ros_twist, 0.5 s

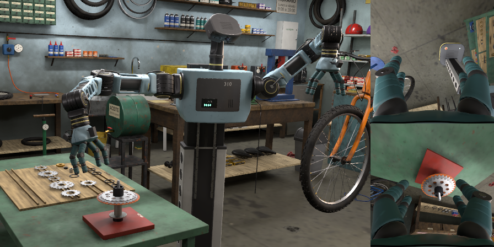R 495 -529 194, 20 25 -95, -75 66 1, 88, tips 19 -52 131, 19 52 131, -19 53 131, -19 -53 131. L 353 368 444, 0 0 -100, 0 -100 0, 112, tips 19 66 131, 19 -66 131, -19 -66 131, -19 66 131. Base. Camera 1918 -508 595, -96 20 -17, 19 98 4

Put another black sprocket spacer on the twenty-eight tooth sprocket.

right_twist: {linear: {x: -0.202, y: 0.058, z: -0.027}, angular: {x: -0.15, y: 0.11, z: 0.02}}
right_gripper: {position: 0.039}
right_thumb: {thumb_x: 0.000, thumb_y: 0.042, thumb_z: -0.040}
right_index: {index_x: 0.000, index_y: -0.041, index_z: -0.039}
right_middle: {middle_x: 0.000, middle_y: -0.041, middle_z: -0.039}
right_ring: {ring_x: 0.000, ring_y: 0.041, ring_z: -0.039}
left_twist: {linear: {x: -0.001, y: 0.000, z: 0.000}, angular: {x: 0.00, y: 0.00, z: 0.00}}
left_gripper: {position: 0.112}
left_thumb: {thumb_x: 0.000, thumb_y: 0.000, thumb_z: 0.000}
left_index: {index_x: 0.000, index_y: 0.000, index_z: 0.000}
left_middle: {middle_x: 0.000, middle_y: 0.000, middle_z: 0.000}
left_ring: {ring_x: 0.000, ring_y: 0.000, ring_z: 0.000}
cmd_vel: {linear: {x: 0.000, y: 0.000}, angular: {z: 0.000}}
